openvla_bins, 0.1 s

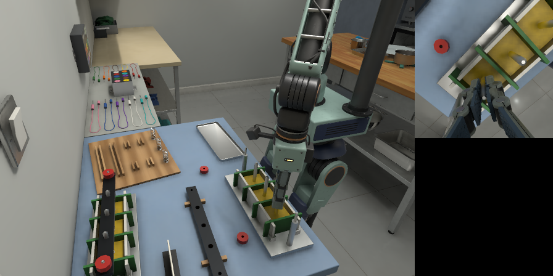R 174 150 687, -1 85 53, 22 -51 83, 9. Base. Camera 586, 1 -85 -53

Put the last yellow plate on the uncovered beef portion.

128 128 128 128 128 128 44 128 128 128
